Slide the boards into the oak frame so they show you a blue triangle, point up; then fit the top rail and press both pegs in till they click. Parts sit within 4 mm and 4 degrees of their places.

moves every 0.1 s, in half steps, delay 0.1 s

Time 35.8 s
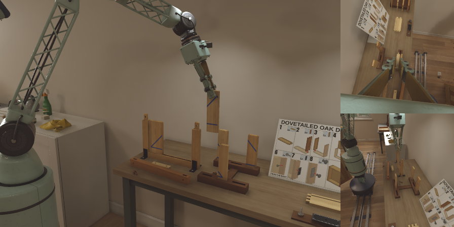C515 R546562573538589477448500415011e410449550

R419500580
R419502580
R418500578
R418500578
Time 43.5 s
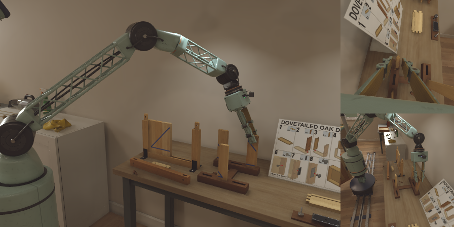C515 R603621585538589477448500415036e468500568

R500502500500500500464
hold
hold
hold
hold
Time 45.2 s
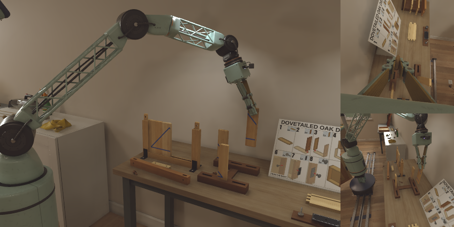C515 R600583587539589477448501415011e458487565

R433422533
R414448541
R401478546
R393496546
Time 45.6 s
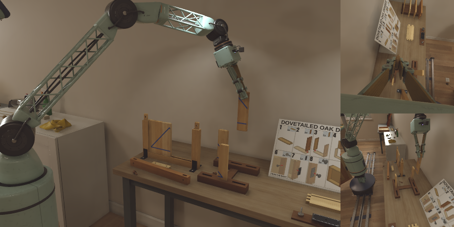C515 R587567593540589477448501415011e446476566

R392500544
R392498540
R389498539
R388496535
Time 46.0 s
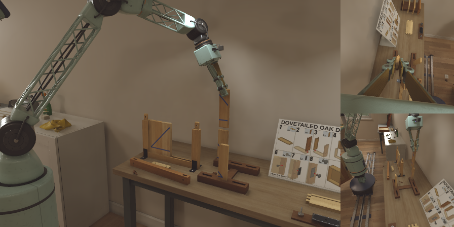C515 R562566603541588477448501414011e425461568

R389494532
R387494529
R387494526
R386492524
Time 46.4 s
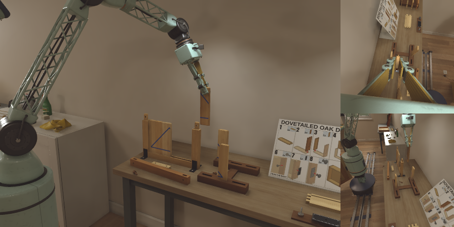C515 R539565609541588477448501414011e408452566

R387490522
R393490520
R405492514
R427496511
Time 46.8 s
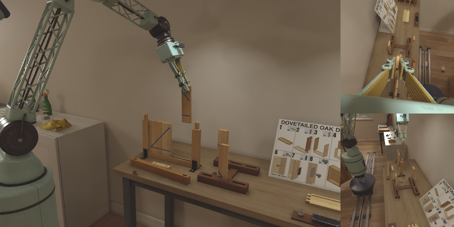C515 R516563614541588477448501414011e394446563

R453500505
R475504502
R491508501
R498508501
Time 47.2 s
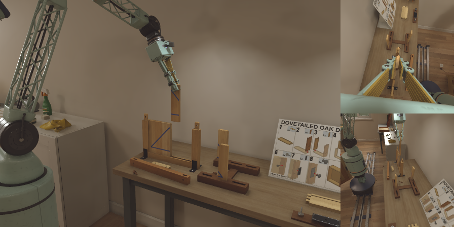C515 R507562615539589477448500415011e390444562

R501508502
hold
hold
R500500500
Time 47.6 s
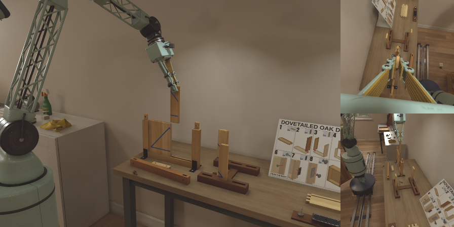C515 R507564615538589477448500415011e391445563

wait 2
R497506499
R496514501
R498522501
R500532500500498500500
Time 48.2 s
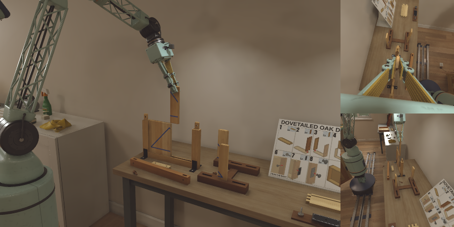C515 R506565615539589477448500415011e391445563

R500552500
R498572501
R498588501
R498596501
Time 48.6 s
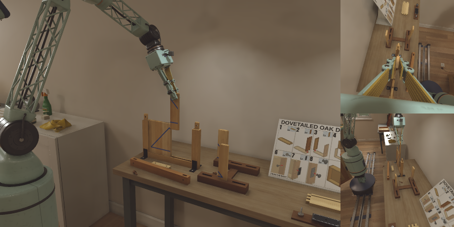C515 R506578615539589476448500414011e395447567

R498600501
R498600501503500501500
R497596499
R497588499
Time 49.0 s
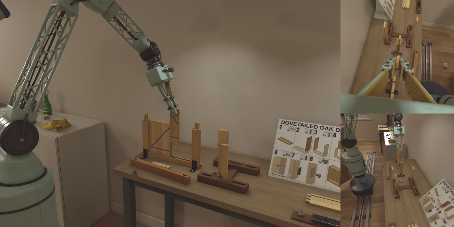C515 R506599615540589476448500415011e403453574

R498572501
R497554502
R496536501
R496526501
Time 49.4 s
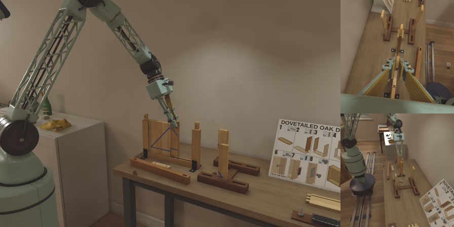C515 R506612615539589477448501415011e408456578

R496512501
R497506502
hold
hold
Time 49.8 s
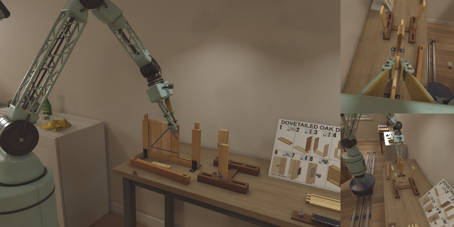C515 R506616615539589477448501414011e409457579

R497502502498500501525
hold
hold
hold
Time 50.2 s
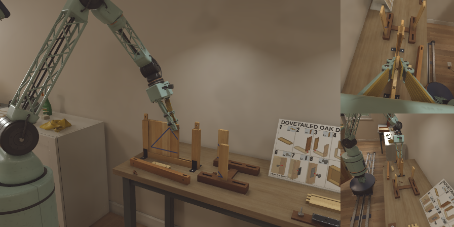C515 R506616615539589477448500414014e410457580

hold
hold
R500490500
R500474500
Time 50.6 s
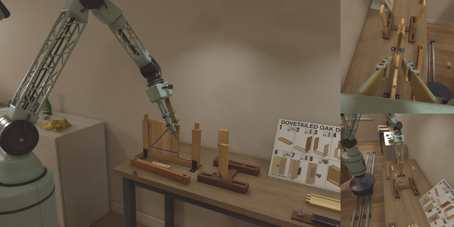C515 R506616615539589477448500414036e410457580

R502450499
R506426498
R527416494501500502500
R559424487
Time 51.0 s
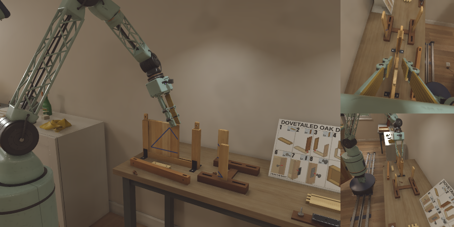C515 R506606615539589477448500414036e405454576

R587446479
R604464475
R612480477
R615492477499500498500
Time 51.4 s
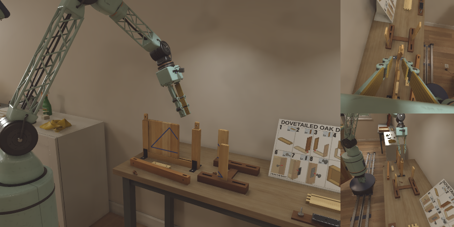C515 R522593611537590478448500414036e410454571

R616504482
R616518482
R612532487499500496500
R609546489
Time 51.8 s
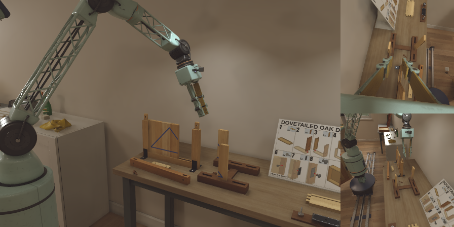C515 R548594607535591477448499415036e430466573

R599562493
R587576496
R563582496
R530582499501500494500
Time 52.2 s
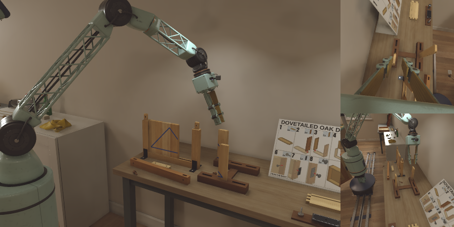C515 R566605606535591477448498415036e442476575

R507568500
R500550500
R500530500
hold
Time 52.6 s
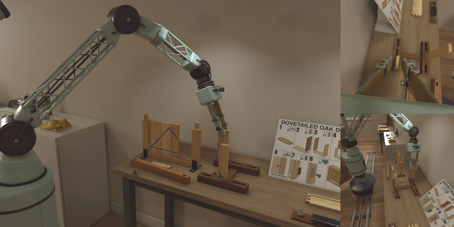C515 R569619606536590477447499415036e449483578

hold
hold
R500502500500500500464
hold
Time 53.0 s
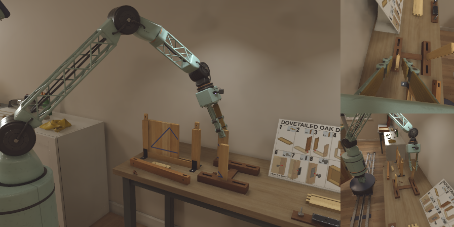C515 R570621606537590477448500415036e449483578

hold
hold
hold
hold
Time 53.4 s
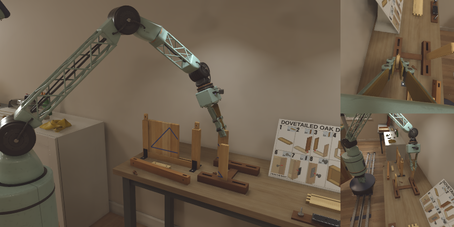C515 R570621606537590477448500415011e449483578

R500492500
R500478500
R500456500
R500438500
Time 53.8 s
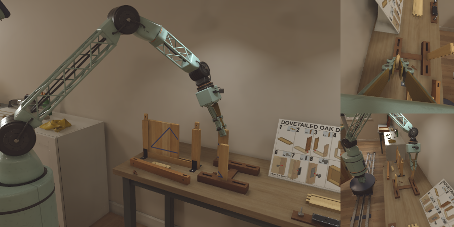C515 R570619606537590477448500415011e448483578

R500418500
R497404499
R496396501
R494392502
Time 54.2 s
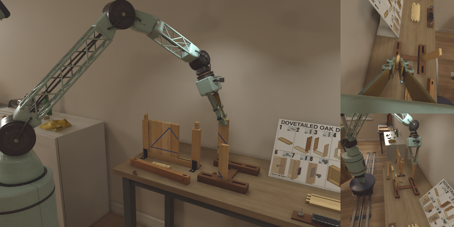C515 R569600606537590477448500415011e441475574

R491392504
R486392505
R476398507
R462406511
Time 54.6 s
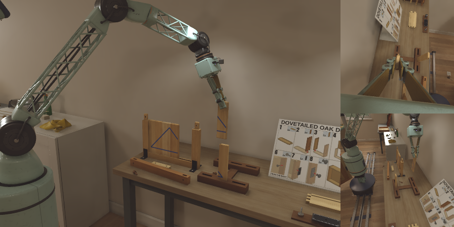C515 R567578607537590478448500415011e434468571

R438428516
R414456520
R398480517
R391488514499500503500
